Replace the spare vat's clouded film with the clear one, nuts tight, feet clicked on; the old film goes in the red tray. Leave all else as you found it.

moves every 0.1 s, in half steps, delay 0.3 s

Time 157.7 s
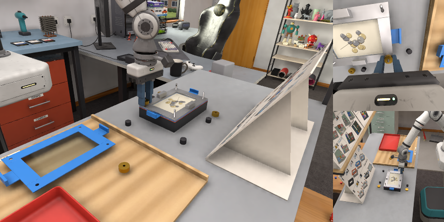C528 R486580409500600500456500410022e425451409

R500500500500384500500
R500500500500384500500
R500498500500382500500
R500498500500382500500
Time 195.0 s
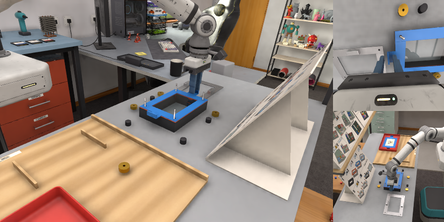C528 R529578442500600500442500419024e445482426

R493492589500396500500
R493500595500388500500
R493502595500388500500
R493502589500394500500
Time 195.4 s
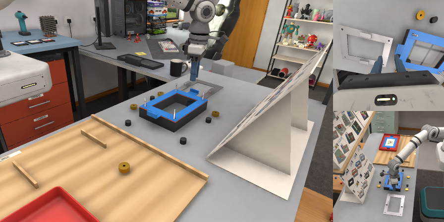C528 R528571454500600500487500401034e443483433

R494508578500406500500
R497526556500434500500
R498546532500460500500
R499550515502482499500
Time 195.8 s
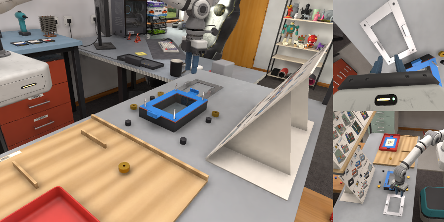C528 R527572474500600500562500421034e443491443

R499542504
R499522498
R499508498500500500500
R500500500
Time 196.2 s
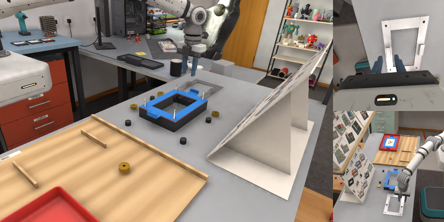C528 R527582480500600500580500440034e444498446

hold
hold
hold
R500516500
